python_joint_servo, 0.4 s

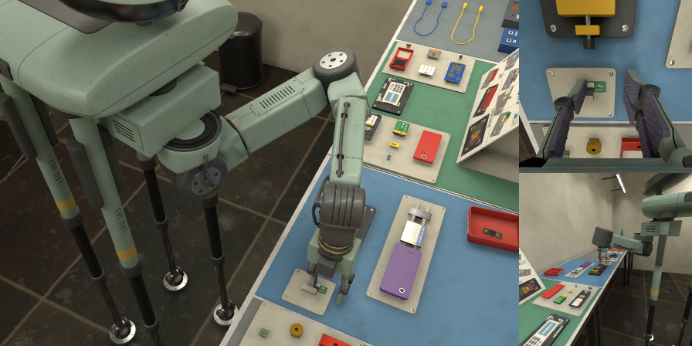R joints -72 105 78 133 -109 -88 16, 561 14 24, -1 0 -100, 98 21 -1, 48. Torso joints 573. Base. Camera 787 -481 897, -43 54 -72, 79 62 -1
arm.servo_j([-1.255, 1.832, 1.365, 2.322, -1.909, -1.540, 0.273])
arm.gripper.move(0.048)
torso.move(0.573)
base.move(0.000, 0.000, 0.000)

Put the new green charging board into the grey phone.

arm.servo_j([-1.299, 1.834, 1.315, 2.369, -1.937, -1.555, 0.261])
